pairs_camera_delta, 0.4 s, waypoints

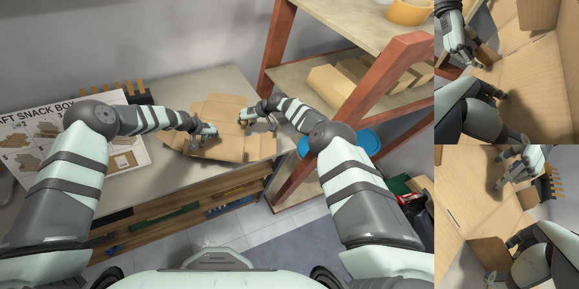R 126 -91 831, 4 35 94, -99 -14 9, 22, tips 13 15 105, 13 62 105, 5 37 62, -9 34 55. L -29 -13 797, 2 56 83, -87 42 -27, 49, tips 12 4 105, 12 -81 106, 6 -36 58, -9 -35 52. Base. Head 0 55. Camera 669, 0 -57 -82

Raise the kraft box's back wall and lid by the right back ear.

R: position x=+0 y=+0 z=+0 grip=-3 thumb thumb_x=+0 thumb_y=+2 thumb_z=+0 index index_x=-1 index_y=+0 index_z=+0 middle middle_x=+0 middle_y=+0 middle_z=+0 ring ring_x=+0 ring_y=+0 ring_z=+1 | L: position x=+14 y=+11 z=+13 grip=+4 thumb thumb_x=+0 thumb_y=+3 thumb_z=-1 index index_x=+0 index_y=-5 index_z=-1 middle middle_x=+0 middle_y=-1 middle_z=+4 ring ring_x=+0 ring_y=+1 ring_z=+3 | base forward=+0 left=+0 turn_left=+0.0
